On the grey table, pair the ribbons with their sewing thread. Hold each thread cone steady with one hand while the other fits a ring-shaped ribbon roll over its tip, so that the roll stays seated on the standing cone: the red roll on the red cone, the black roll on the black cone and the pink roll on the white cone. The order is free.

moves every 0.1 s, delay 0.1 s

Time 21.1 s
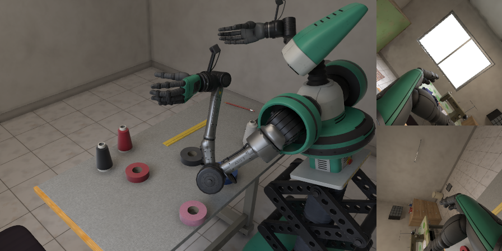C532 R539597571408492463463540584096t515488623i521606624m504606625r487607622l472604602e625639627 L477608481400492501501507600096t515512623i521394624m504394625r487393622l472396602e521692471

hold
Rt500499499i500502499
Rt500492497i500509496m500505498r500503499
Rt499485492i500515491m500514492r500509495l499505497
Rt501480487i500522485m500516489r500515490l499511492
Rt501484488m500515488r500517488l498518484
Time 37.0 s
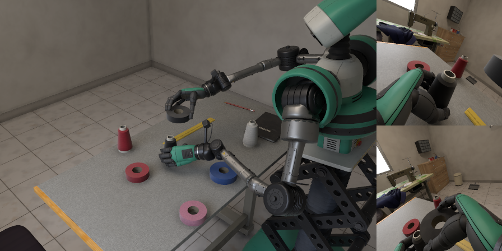C532 R492674547457557430411486543087t515491624i521586626m504600625r488598622l472589609e611639604 L483706528453552572587511548048t515486624i521425626m504421626r488420622l472426609e571680433

R484511478497502499500t499513503i499498500m500488500
R490506486t499517503i500496500r500496501
R496503494i500496500
Rt499515503m501487500
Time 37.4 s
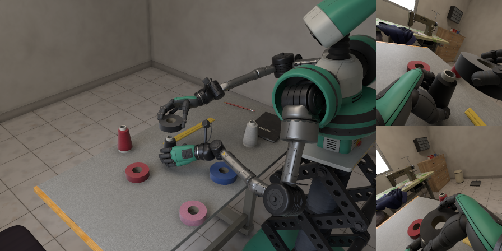C532 R485678538457555428411489545087t515491624i521586626m504600625r488598622l472589609e604643595 L483706528453552572587511548048t516486624i521425626m504421626r488421622l472426609e571680433

Rt499510502i499500500m501488500r500497500
Rt499508502i500502500m501489500r500499500
R500499499t499506502i500504500m501490501
R500500492t499506502i500505500r501498500
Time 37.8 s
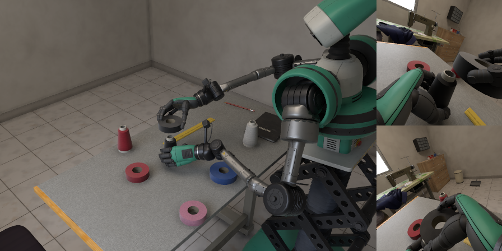C532 R485678538456555429412489545086t515491624i521584626m504600625r487598622l472589609e604643595 L483706528453551572587511548048t516486624i521425626m504421626r488421622l472426609e571680433

R500501484501500500500t499508502i500502500m501490500
R500502477t500514503i500497500m500489500
R500502476502499500500t500521504i500493500m500488500r500496500
R501502479t500521504i500493500m500487500
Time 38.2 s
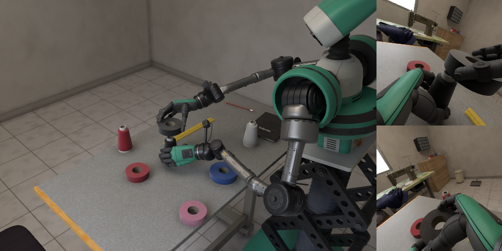C532 R485679533457556429412488545089t515490624i521587626m504599626r488597622l472589609e603646592 L483706528453552572587511548048t516486624i521425626m504421626r488421622l472426609e571680433

R501502485t499517503i499497500m501488500
R500503492t498512503i499502500m501488500
R500505497t498509502i500505500m501489500r501497501
R500506500t498507502i500506500
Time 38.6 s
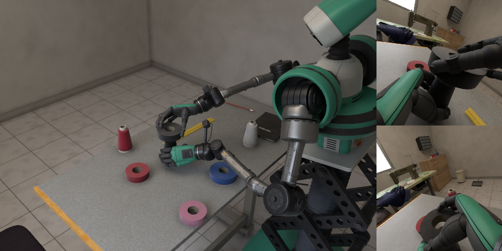C532 R485680526457556429411488544085t516492624i521582626m504601626r487598621l472589609e602648588 L483706528453551572587511548048t516486624i521425626m504421626r488421622l472426609e571680433

R501506500i500503500r501496501 Lt500485498m500506498
R500506500t498513503i500498500m501488500r500497500
R500507500t499518504i500494500m501487500
R500507500t499520504i500494500r500497500
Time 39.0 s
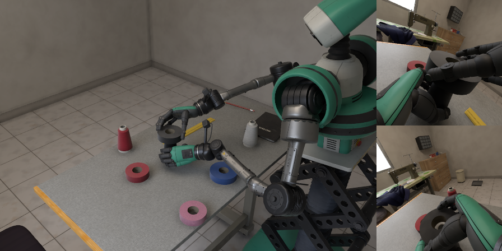C532 R485682526457556429411488544089t515490624i521587626m504600625r488597622l472589609e602649587 L483706528453551572587511548048t516486624i521425626m504421625r488421622l472426609e571680433

R501506500t499519504i500497500r500496501 Lt500483498m500507499
Rt499516503i499501500m501487500
R500502501t497513503i499503500m501488500
Rt496510502i499504500r501496500
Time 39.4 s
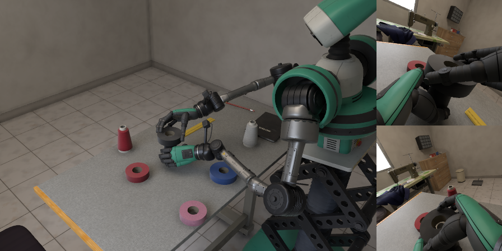C532 R485684526457556429411488544086t517491624i521583626m504601625r487598622l472589609e602650586 L483706528453552572587511548048t515486624i521425626m504421626r488420622l472426609e571680433

Rt496509502i500503500m501489500r501497500
Ri500501500m501488500
Rt498506501m500494500r500499500 Lt502485498
Rt500501500i500499500m500501500r499500500
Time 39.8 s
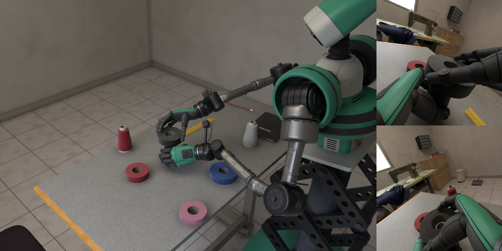C532 R485685526457556429411488544088t517490624i521586626m504600625r488597622l472589609e602650586 L483706528453551572587511548048t515486624i521425626m504421626r488420622l472426609e571680433

R500501500t501500500i500501500r500501500l500501500 Lm500507498
Rt500499500m500502500r500502500l500502500
Rt499498500i500503500m500503500r500503500l500503499
Rt499498499i500503500m500503500r500504500l500503499
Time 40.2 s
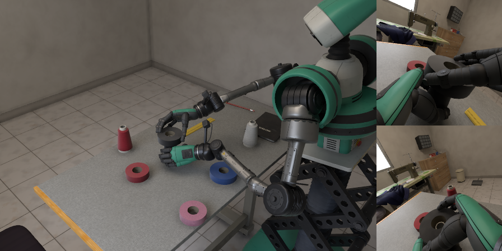C532 R485685526457556429411488544090t518489623i521586626m504601625r488598622l472590609e602650586 L483706528453551572587511548048t515486624i521425626m504421625r488421622l472426609e571680433

Rt498492496i500513500m500508498r500508499l500510496
Rt498489493i500521496m500510496r500511497l499517492
Rt498493495i500518495m500507497l500513493 Lt501484498
Rt499499499m500502499r500505498l500508495
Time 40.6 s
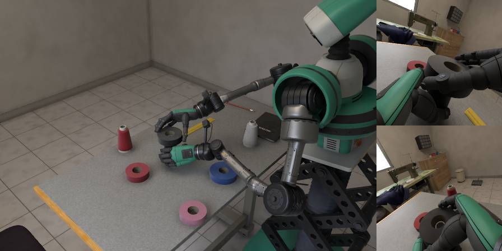C532 R485685526457556429411488544096t516482620i521600626m504609624r488607621l472599605e602651586 L483706528453551572587511548048t516486624i521425626m504421625r488421622l472426609e571680433

Rt500503502i500504498l500503498
Rt498503502r500501500l499504498
Rt500502501
Rl499504498
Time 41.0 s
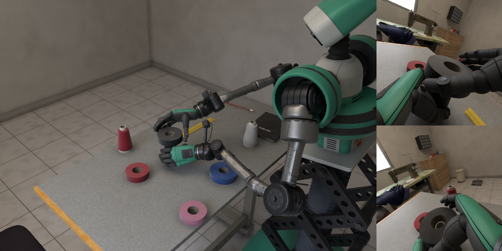C532 R485685526457556429411488544096t515482620i521610621m504611623r488612619l473605602e602651586 L483706528453551572587511548048t516486624i521425626m504421625r488421622l472426609e571680433

Rl500503498
hold
R501496501
R502489502
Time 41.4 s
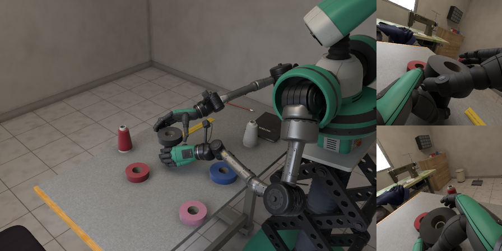C532 R485685526457556429411488544096t515483620i521610621m504611623r488612619l472609599e602651586 L483706528453551572587511548048t516486624i521425626m504421625r488421622l472426609e571680433

R503480504 L500497500
R505473506 L501493500
R514471507 L500488500
R527472508 L500484500t500484498
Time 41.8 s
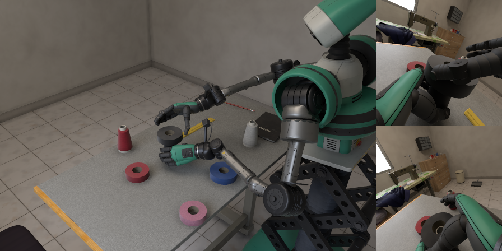C532 R486676528457556430411488544096t515483620i521610621m504611623r488612619l472610599e603647590 L483704528453551572587511548048t516486624i521425626m504421625r488421622l472426609e571679433

R538476509 L496481499500499500500e491496497
R543483508 L490478497500498500500e488495497
R540489506 L481480493500497500500e485495499
R532493504500499500500 L473485491500496500500e484496502
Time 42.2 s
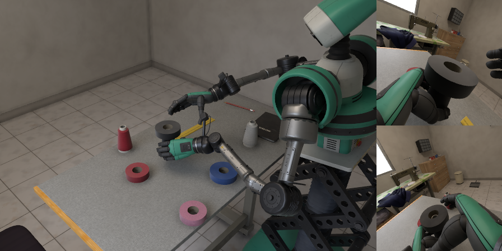C532 R501668531457556430411488545096t515483620i521610621m504611623r488612619l472610599e612647601 L480697527452551571586511550048t515486624i521425626m504421625r488421622l472426609e568678432

R521497502 L465491489500496500500e481496504
L459493487500496500500e480496505
R502500500 L455495485500495500500e478495507
L451496484500494500500e477495509
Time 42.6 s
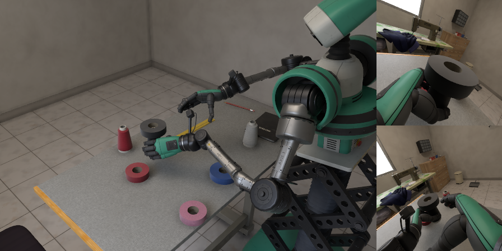C532 R508667532457557430411487544096t515483620i521610621m504611623r488612619l472610599e618648607 L465693523448551569583511555048t515486624i521425626m504421625r488421622l472426609e561676433

L448497483500494500500e476495512
L447498482499494500500e475495514
L448498482499494501500e475495515
L449499483500494501500e476495518
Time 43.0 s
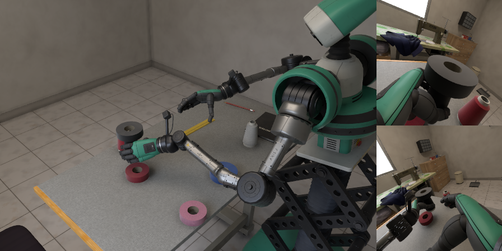C532 R508667532457557430411488544096t515483620i521610621m504611623r488612619l472610599e618648607 L444692516443551564578511561048t515486624i521425626m504421625r488421622l472426609e551674438

L451501484500494500500e477495520
L453501485500494500500e477494521
L457502486499495500500
L460502487499495500500
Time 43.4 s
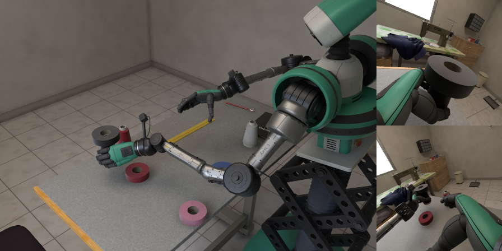C532 R508667532457557430411488544096t515483620i521610621m504611623r488612619l472610599e618648607 L423693509438551560573511567048t515486624i521425626m504421625r488421622l472426609e541672445

L464504488500495500500
L467506489500496500500
L471507490500496500500
L475510492499497500500
